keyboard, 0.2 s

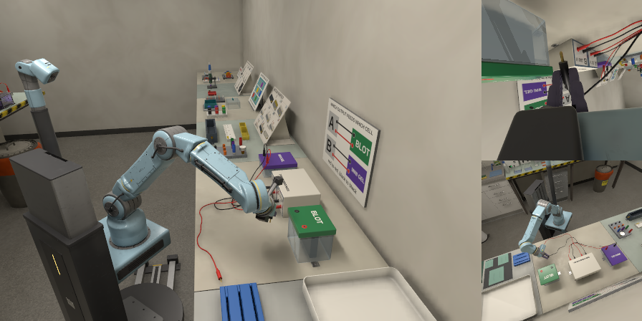R 91 607 846, 35 73 59, -88 4 47, 11. Base. Camera 749, -1 44 90, 100 2 0

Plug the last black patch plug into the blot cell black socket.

> d23 r14 w13 i9 e6 l5 x11
